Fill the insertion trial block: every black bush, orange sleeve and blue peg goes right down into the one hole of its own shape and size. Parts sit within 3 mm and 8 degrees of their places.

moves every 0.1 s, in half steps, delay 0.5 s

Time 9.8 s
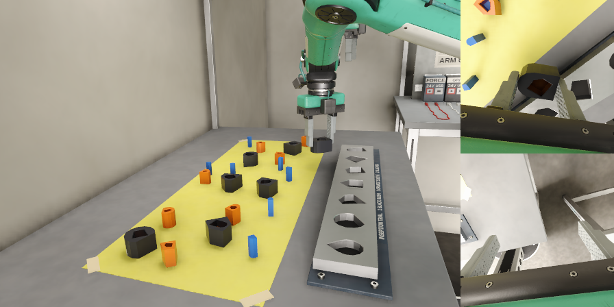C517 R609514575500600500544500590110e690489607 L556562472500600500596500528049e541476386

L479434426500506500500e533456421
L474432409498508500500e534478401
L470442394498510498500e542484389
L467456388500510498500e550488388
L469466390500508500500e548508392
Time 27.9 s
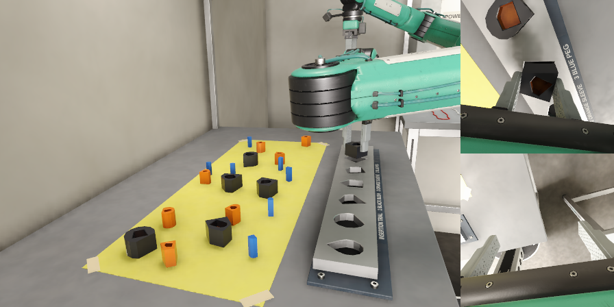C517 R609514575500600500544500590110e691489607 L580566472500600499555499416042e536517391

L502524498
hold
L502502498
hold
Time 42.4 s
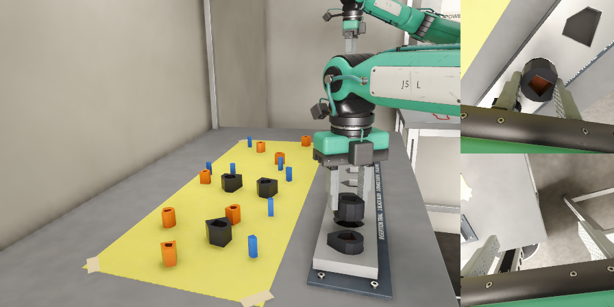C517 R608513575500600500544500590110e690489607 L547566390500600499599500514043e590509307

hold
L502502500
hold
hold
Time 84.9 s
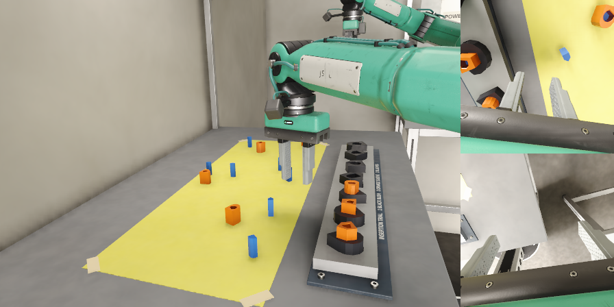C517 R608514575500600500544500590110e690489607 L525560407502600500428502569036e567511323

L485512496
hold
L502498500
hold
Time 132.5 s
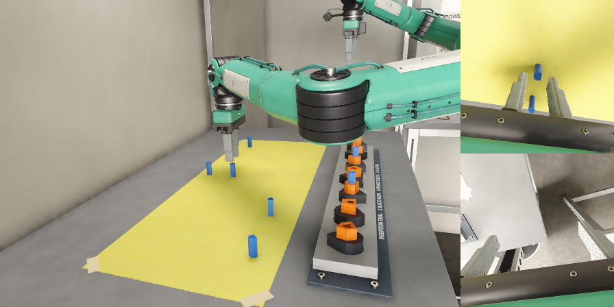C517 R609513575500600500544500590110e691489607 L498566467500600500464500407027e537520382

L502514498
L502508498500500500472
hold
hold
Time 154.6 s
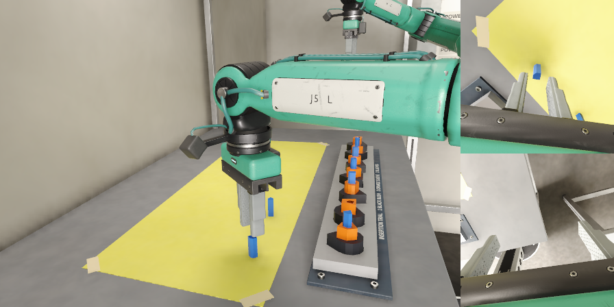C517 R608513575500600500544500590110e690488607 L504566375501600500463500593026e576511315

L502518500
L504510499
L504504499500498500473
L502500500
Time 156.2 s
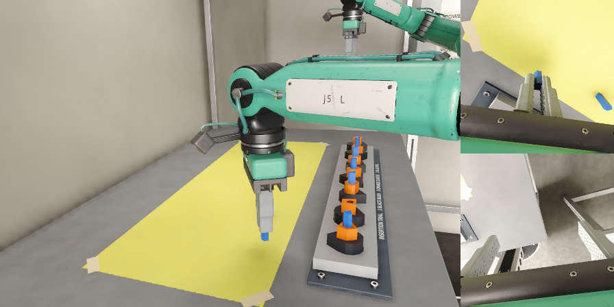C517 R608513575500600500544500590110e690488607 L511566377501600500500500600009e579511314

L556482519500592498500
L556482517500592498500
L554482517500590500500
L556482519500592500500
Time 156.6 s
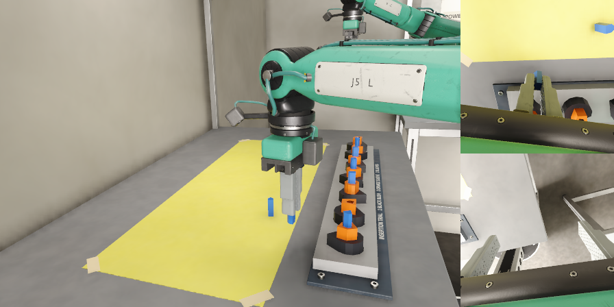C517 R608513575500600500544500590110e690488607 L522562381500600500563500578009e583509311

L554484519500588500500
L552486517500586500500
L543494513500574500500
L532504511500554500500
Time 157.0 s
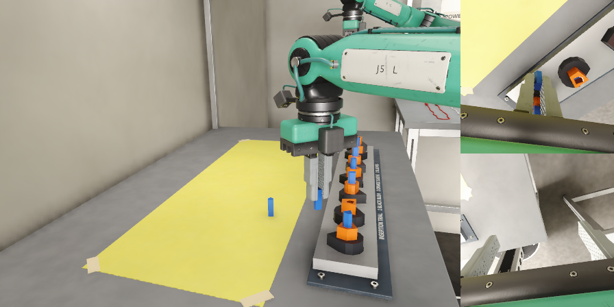C517 R608513575500600500544500590110e690488607 L534558385501600499598500521009e587508309

L521508506500532498500
L511504502500514498500
hold
L502500500
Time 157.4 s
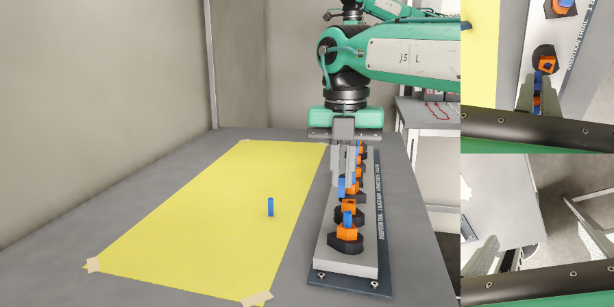C517 R608513575500600500544500590110e690488607 L544555388500600499593500465009e589507307

hold
L502502500500500502500
L500504498501500504500
L500510498
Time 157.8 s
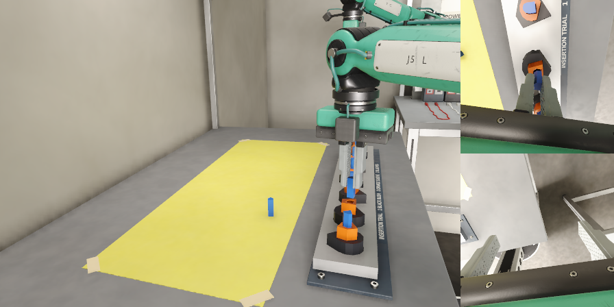C517 R608513575500600500544500590110e690488607 L548557390501600499580499440009e590506307

L500514498
L502518500
L502520500
L502516498
hold
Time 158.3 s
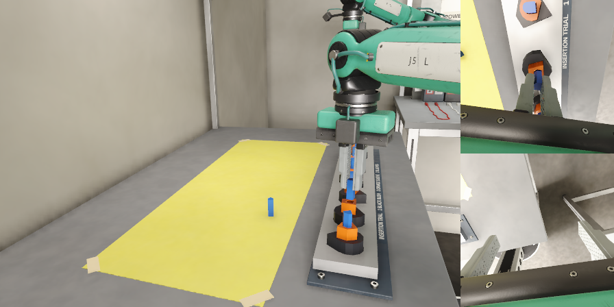C517 R608513575500600500544500590110e690488607 L548557390500600499580500440009e591506307

L502502500
hold
hold
L502502500502500500510
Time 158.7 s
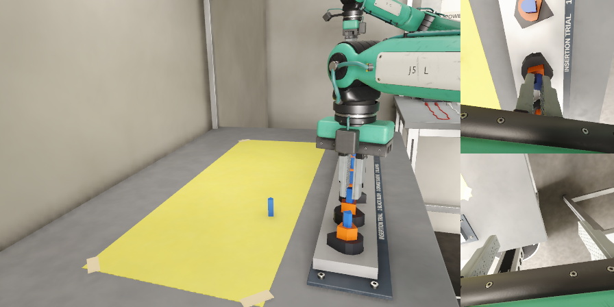C517 R608513575500600500544500590110e690488607 L548562390499600499580500440009e591506307

hold
hold
hold
L500482500
L498454500500498500500
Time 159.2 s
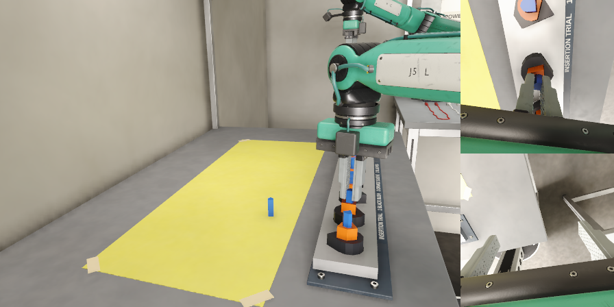C517 R609513575500600500544500590110e690488607 L548562390499600499580500440009e591506307

L486448511500492500500
L462466527500480500500
L434494542500470500507
L412518554500460498500
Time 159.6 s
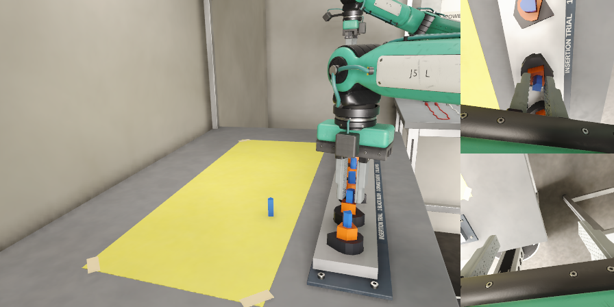C517 R608513575500600500544500590110e690488607 L548563390499600500580501440019e591506306

L405534559500456498500
L405540561500456500500e415536573
L421540550498462502500e436528562
L445538534498474502500e457520544
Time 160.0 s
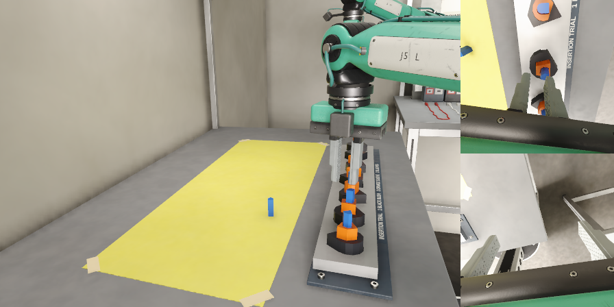C517 R609513575500600500544500590110e690488607 L544554392499600500584501446019e586508309

L469532518500484502500
L487514506
hold
hold
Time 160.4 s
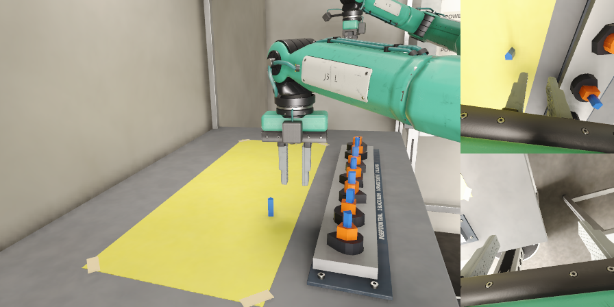C517 R608513575500600500544500590110e690488607 L524560404501600500596499474026e568515322

hold
L502512500
L502526500
L502528500
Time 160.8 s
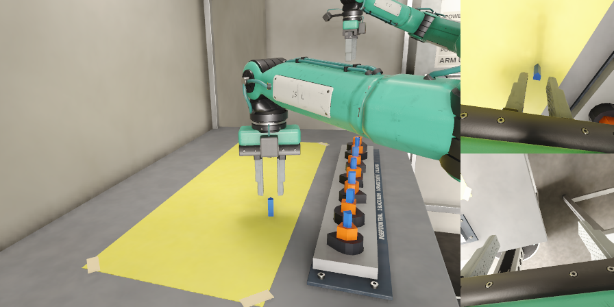C517 R608513575500600500544500590110e690489607 L516567409500600499599500487026e562518328

L502524500
L502514500
L502506500500500500473
L502502500
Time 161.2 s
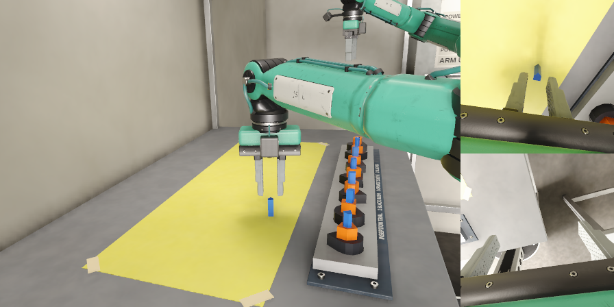C517 R608513575500600500544500590110e690489607 L516568409500600500599500487026e562518328

hold
hold
L504496501
L510476508500496500500
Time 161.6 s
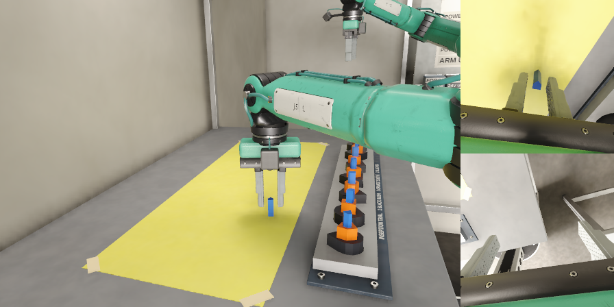C517 R608513575500600500544500590110e690489607 L516573409500600500599500487026e563520328

L520454521500490500500
L543450547500480500500
L565458574500470500500
L578470586500464500500
L581476592500462498500e455506558
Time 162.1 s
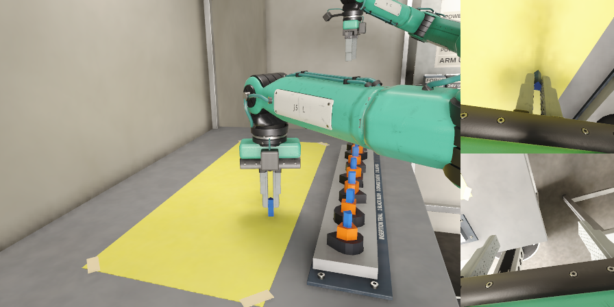C517 R608513575500600500544500590110e690489607 L516573409500600499599500487009e563520328

L581482592500460498500
L581486592502460500500
L583488593502460500500
L583486591502462498500
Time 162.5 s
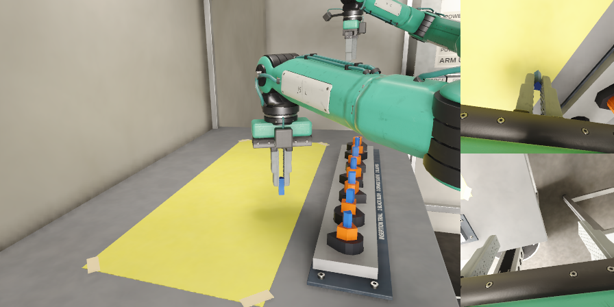C517 R609513575500600500544500590110e690489607 L524564419500600499600500501009e559520333

L583486593500462498500e454490601
L583486593500460500500e458474609
L583484591502460500500e465468614
L583486591502460500500e471464615
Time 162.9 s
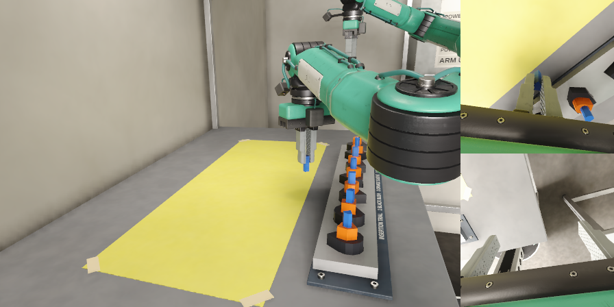C517 R608514575500600500544500590110e690488607 L541560438500600499596501530009e549522347

L581486592502460500500e481472623
L580486590502460498500e491486627
L580490586502462498500
L570494577500466500500
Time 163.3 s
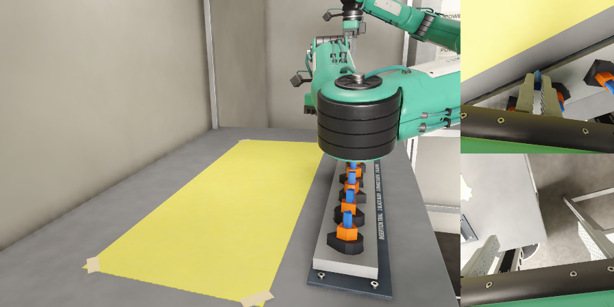C517 R608513575500600500544500590110e691488607 L558558458500600499583501555009e540520369

L555504560500472500500
L535512539502482500500
L517510517
L507504503502498500500
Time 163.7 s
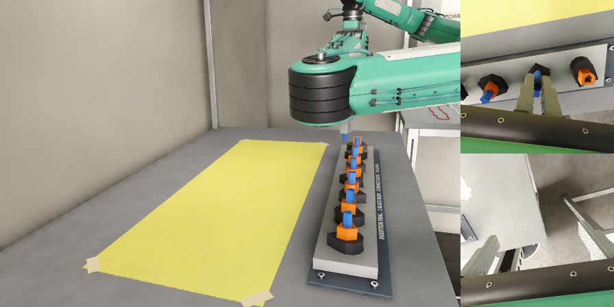C517 R609513575500600500544500590110e691488607 L574555475500600499567501575009e535515395

hold
hold
hold
hold
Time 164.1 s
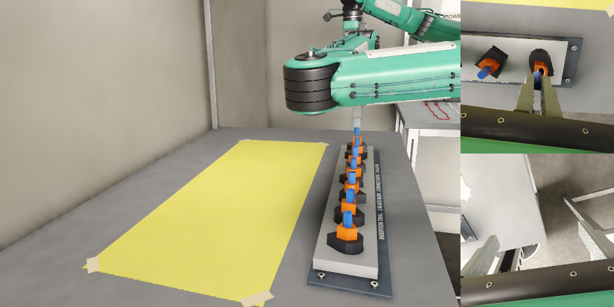C517 R609514575500600500544500590110e691488607 L587555490500600499548501588009e537515414

L499498496
L499498494
hold
hold
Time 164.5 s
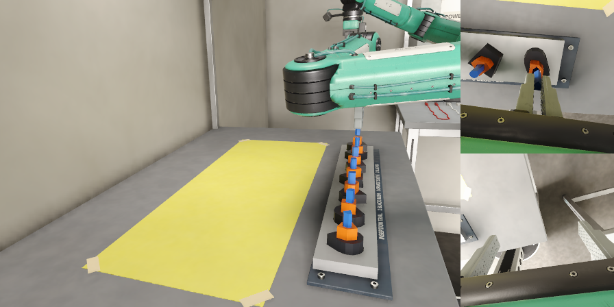C517 R609514575500600500544500590110e691488607 L588556492500600500546500589009e537515415

hold
L502502498
L499508496500498502500
L499512496
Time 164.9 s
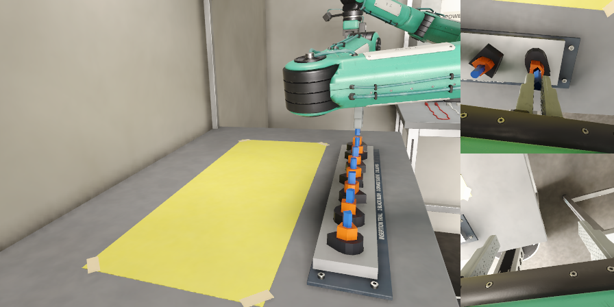C517 R609514575500600500544500590110e691488607 L588556491500600500546500589009e537515415

L502516498
L502520498
L502520498
L500512498
hold
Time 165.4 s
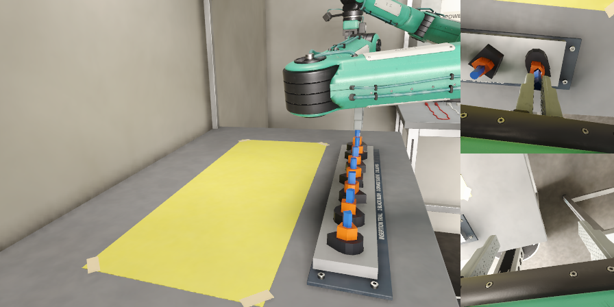C517 R609514575500600500544500590110e691488607 L588557491500600500546500589009e537516415

hold
hold
L501500496500500500510
hold
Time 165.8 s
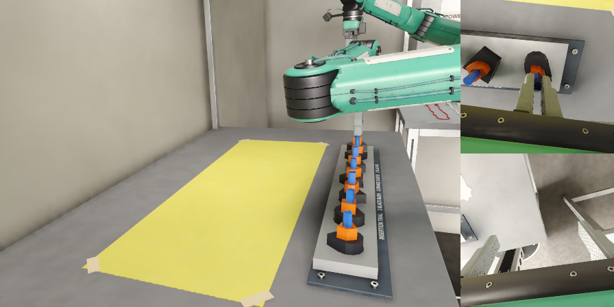C517 R609514575500600500544500590110e691488607 L588562491499600500546500589009e537518414

hold
hold
L500484498
L500458498
L502430498502500500540e499452506
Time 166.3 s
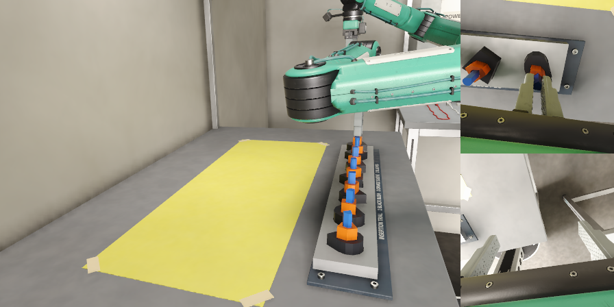C517 R609514575500600500544500590110e691488607 L588562491499600500546501589019e537518414

Re496504501 L504410497502500500540e498412500
L502402498500500500540e500410500
L502400498500500500529e506406499
L502416498e507416493
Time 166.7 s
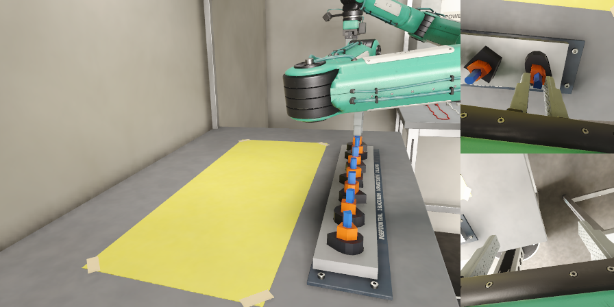C517 R609514575500600500544500590110e691488607 L588561491500600500546501589019e537518414

L502434498e507438493
L501460496
hold
L500494498
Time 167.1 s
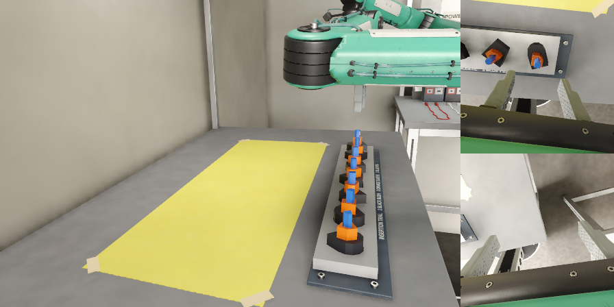C517 R609513575500600500544500590110e690489607 L588541491499600500546500589069e537503415

hold
hold
hold
hold
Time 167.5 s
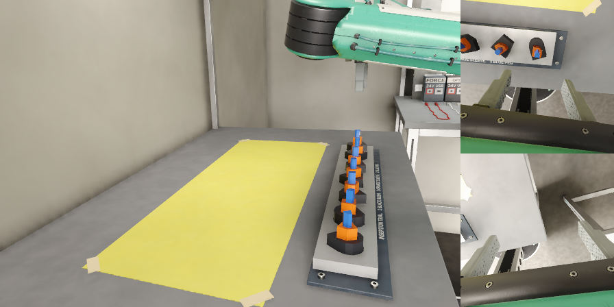C517 R609514575500600500544500590110e690489607 L588530491499600500545500589069e538490414

hold
hold
hold
hold
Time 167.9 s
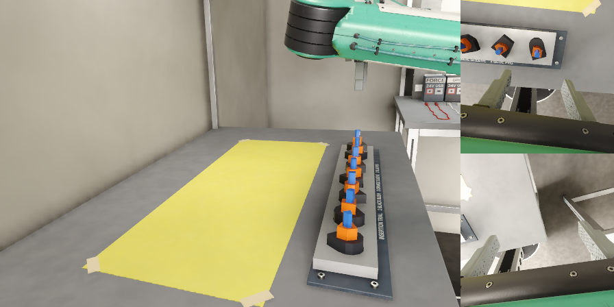C517 R609514575500600500544500590110e690489607 L588529491499600500545500589069e538489414

hold
hold
hold
hold
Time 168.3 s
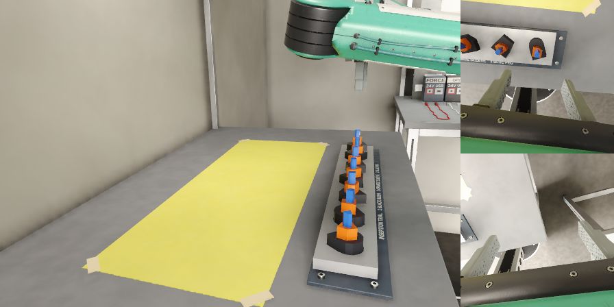C517 R609514575500600500544500590110e690489607 L588529491499600500545500589069e538489414

done
